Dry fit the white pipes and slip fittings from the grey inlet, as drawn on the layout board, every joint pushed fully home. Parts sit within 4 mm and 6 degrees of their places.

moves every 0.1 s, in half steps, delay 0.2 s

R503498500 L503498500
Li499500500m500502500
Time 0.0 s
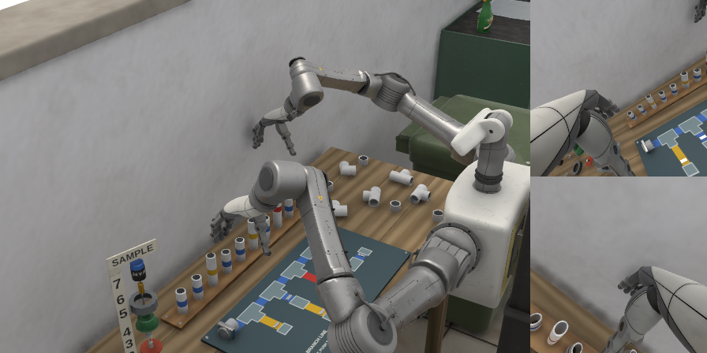C532 R499751695500600500415500553104t509490633i525612635m507613635r489613631e592723728 L481734558500600500585500447104t509510633i525388635m506387635r489387631e539735482

Li497500500m499521498r499511501
Li494500500m498547484r499545493
Li493500500m500557458r500563468
Lm501540454r501552444
Lm502516468r502523451
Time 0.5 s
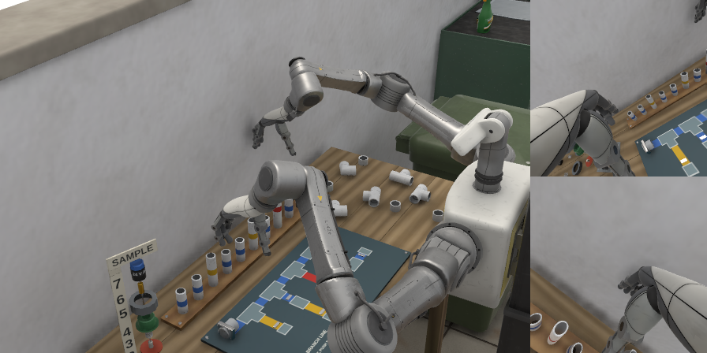C532 R499751695500600500415500552104t509490633i525612635m507613635r489613631e591723728 L481734558500600500585500447088t509510633i520388635m505425625r487420629e539735482

hold
Lm500501493r500500492
hold
Ri499500500m500498500 Lm500500497
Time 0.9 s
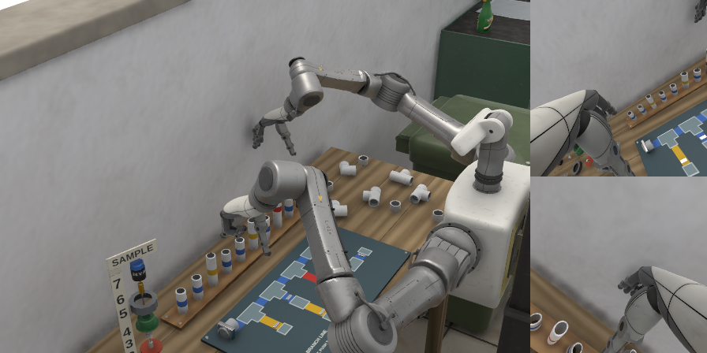C532 R499751695500600500415500553104t509490633i525612635m507613635r489613631e591723728 L481734558500600500585500447073t509510633i517389635m507453584r489457573e539735482

Ri497500500m499479498r500489501
Ri494500500m498453484r499455493
Ri493500499m500443458r499437468
Rm501460454r500448443
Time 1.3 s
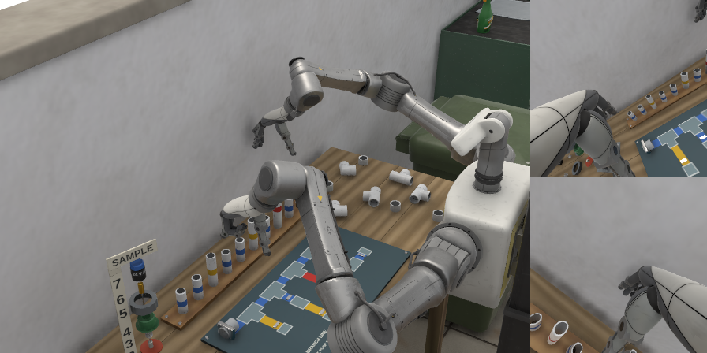C532 R499751695500600500415500553093t509490633i522612635m505587631r488594632e591723728 L481734558500600500585500447073t509510633i517389635m507453580r489457572e539735482

Rm502484468r500477450
Rr501496478
Rm500499493r501500494
Rr501501497
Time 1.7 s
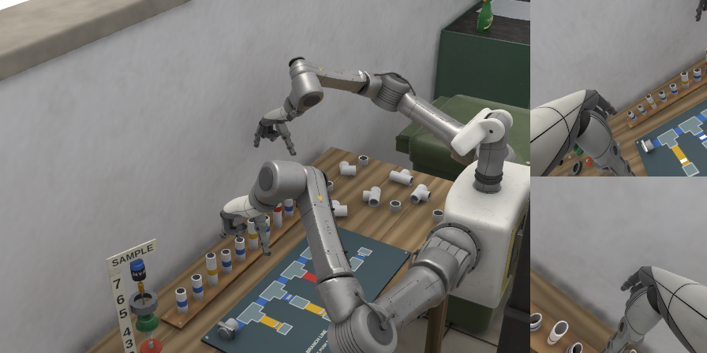C532 R499751695500600500415500553074t509490633i517612634m507547585r488543574e591723728 L481734558500600500585500447073t509510633i517389635m507453580r489457572e539735482

Rm500500497
R503496500 L506494501
R503490500e497494500 L506488501e500488500
R506482501e496484498 L504482499
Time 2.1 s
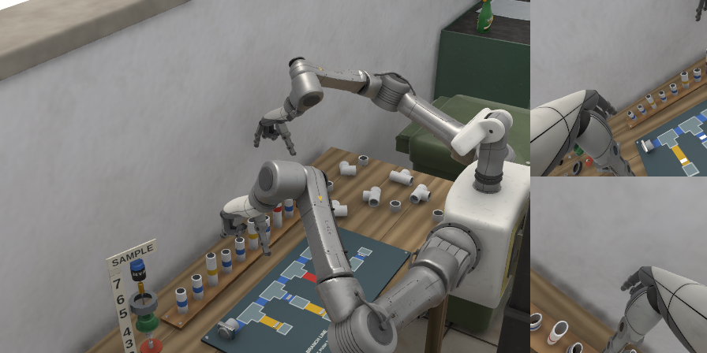C532 R499751695500600500415500553074t509490633i517612634m507547580r489544571e591723728 L481734558500600500585500447073t509510633i517389635m507453580r489457572e539735482

R506474501e499478498 L503474500e500474500
R503466500e496472498 L503466500e501464502
R503458500e496462498 L503458500e502456499
R503454500e496456498 L506454501e502452499
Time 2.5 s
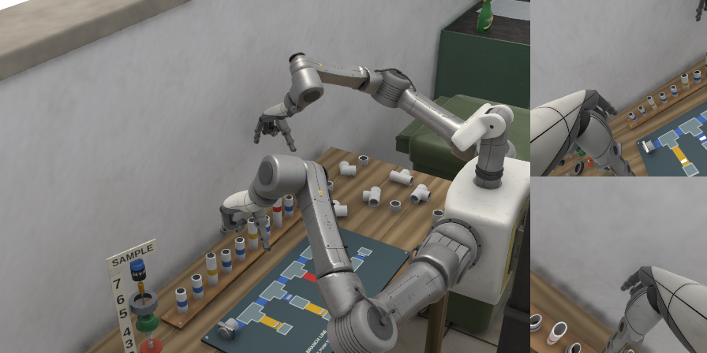C532 R499745695500600500415500552074t509490633i517612634m507547580r489544571e591718728 L481728558500600500585500447073t509510633i517389635m507453580r489457572e539729482

R504448502e498454497 L506448501e503446500
R503444500e496454495 L504444499e504440502
R504448502e498456497 L503446500e504444502
R504458499e496460498 L503456500e501454502
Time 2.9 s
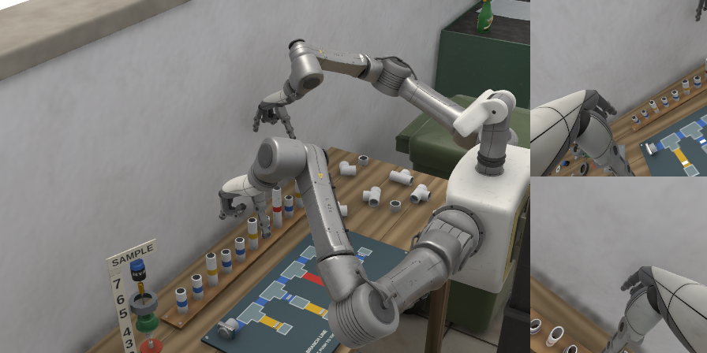C532 R499735695500600500415500552074t509490633i517612634m507547580r489544571e591707728 L481718558500600500585500448073t509510633i517389635m507453580r489457572e540719482

R503460500e497462500 L503460500e500458500
R503456500e496458498 L503454500e500454500
R504452502e496458498 L506452501e501450502
R506456501e497460500 L506456501e502454499
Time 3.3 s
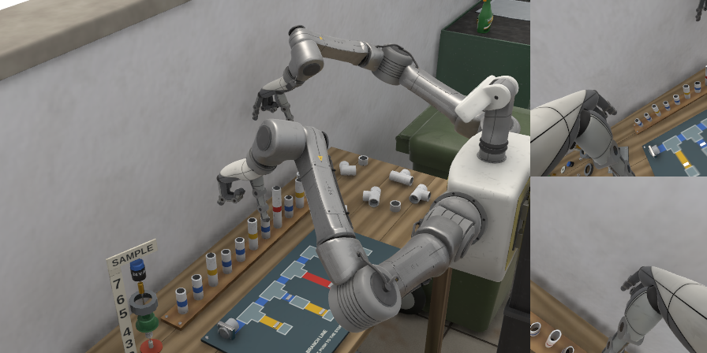C532 R499726694500600500415500552074t509490633i517612634m507547580r489544571e591700728 L481709558500600500585500447073t509510633i517389635m507453580r489457572e539712482

R504456502e496460498 L506456501e500454500
R503454500e496458498 L504454499e501452502
R503454500e498456497 L503452500e503450500
R504456499e498460497 L503456500e501452502
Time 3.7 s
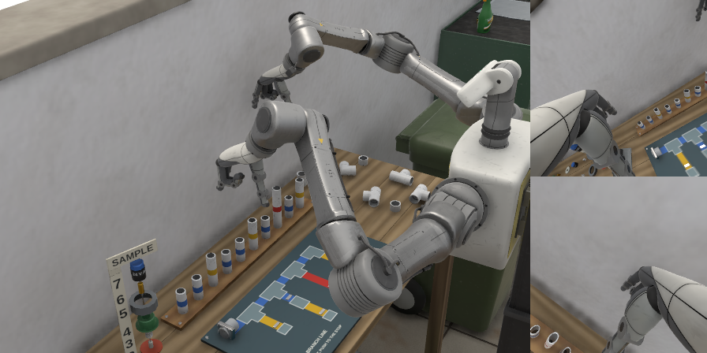C532 R499717695500600500415500553074t509490633i517612634m507547580r489544571e592691728 L481700558500600500585500447073t509510633i517389635m507453580r489457572e539702482

R504462502e496466498 L506462501e500460500
R503460500e496464498 L506458501e500456500
R503454500e496458498 L503454500e503450500
R504454499e496458498 L503454500e500452500
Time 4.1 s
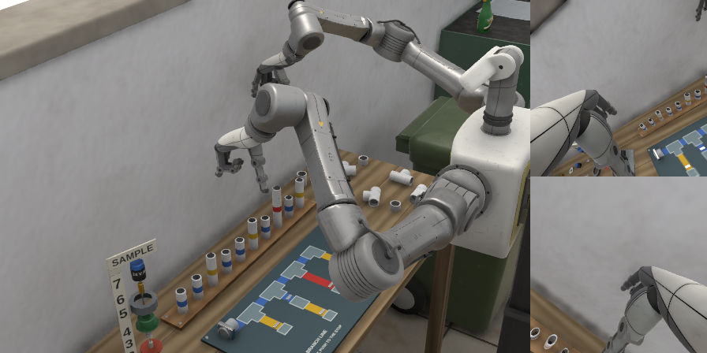C532 R499707695500600500415500552074t509490633i517612634m507547580r489544571e591680728 L481690558500600500585500447073t509510633i517389635m507453580r489457572e539691482

R506456501e497458500 L506456501e500454500
R504452502e498456497 L506452501e503450500
R504454502e498460497 L506454501e503452500
R503460500e496466498 L504460499e501458502
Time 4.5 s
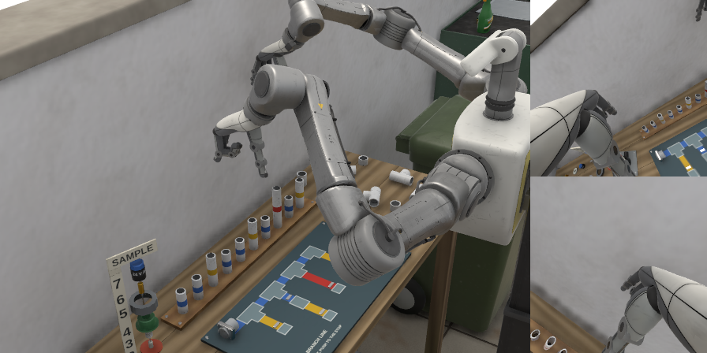C532 R499698695500600500415500553074t509490633i517612634m507547580r489544571e592672728 L481681558500600500585500447073t509510633i517389635m507453580r489457572e539684482

R503462500e496464498 L503460500e500456500
R503456500e496460498 L503456500e503452500
R506456501e496460498 L506456501e503454500
R506460501e497464500 L506460501e500458500
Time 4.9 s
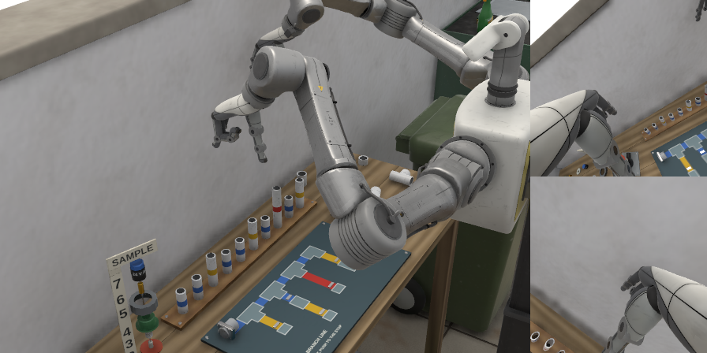C532 R499690695500600500415500552074t509490633i517612634m507547580r489544571e591663728 L481672558500600500585500447073t509510633i517389635m507453580r489457572e539675482

R506456501e496460498 L506456501e501452502
R503458500e496460498 L506456501e501454502
R503458500e496462498 L504458499e500456500
R503460500e496462498 L504458499e500456500
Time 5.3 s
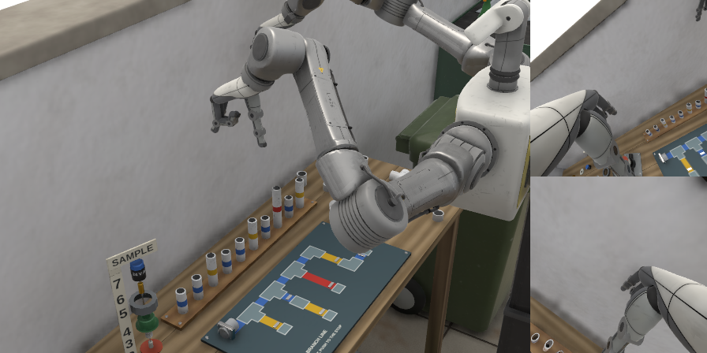C532 R499679695500600500415500552074t509490633i517612634m507547580r489544571e592652728 L481662558500600500585500447073t509510633i517389635m507453580r489457572e539664482

R506462501e497462500 L504462502e500458500
R506468501e497468500 L504468502e500466500
R506476501e497478500 L506476501e500474500
R503486500e496488498 L506484501
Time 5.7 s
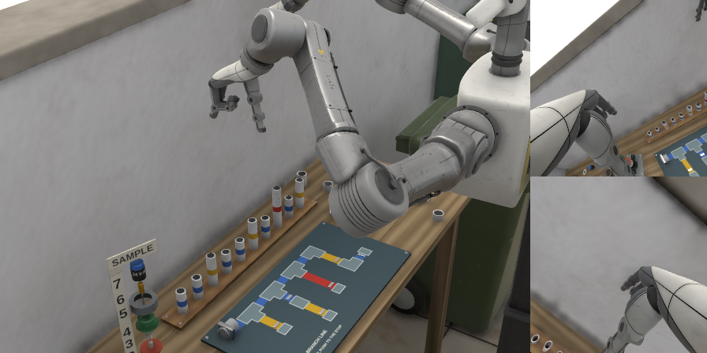C532 R499672695500600500415500553074t509490633i517612634m507547580r489544571e592644728 L481655558500600500585500447073t509510633i517389635m507453580r489457572e539656482

R503492500
hold
hold
L504496499
hold
